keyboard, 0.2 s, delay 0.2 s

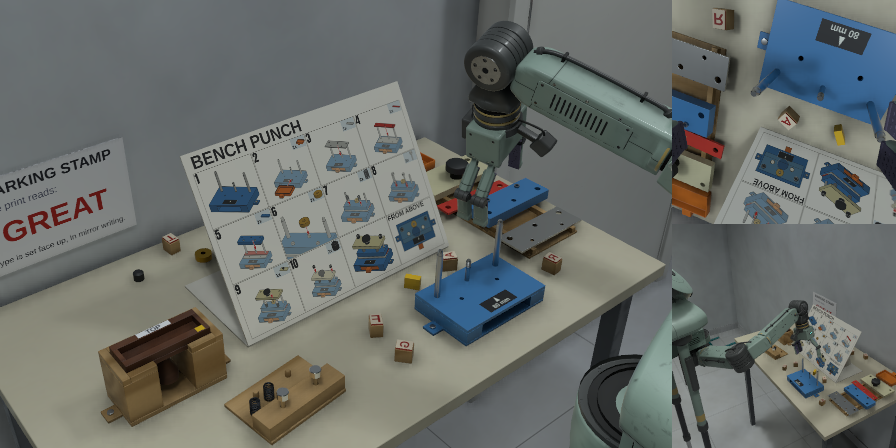R 232 657 1075, 11 97 22, -58 24 -78, 120. Base. Camera 1657, 0 55 83, 100 1 0

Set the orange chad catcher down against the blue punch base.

> a37 f2 s10 i4 q13 j1
